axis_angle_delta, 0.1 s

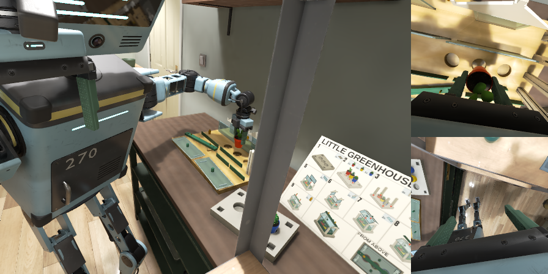R 367 -228 465, 0 0 -100, 0 -100 0, 110. L 331 613 105, 1 0 -100, 85 -52 0, 51. Base. Camera 657 -350 600, -43 79 -44, 86 50 7

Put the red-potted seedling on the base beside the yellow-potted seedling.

right position: 0.0 0.0 0.1; rotation: 0.32 -0.94 0.15 0.1
left position: 0.7 -1.5 5.0; rotation: 0.00 0.00 -1.00 3.5; gripper: 4.8
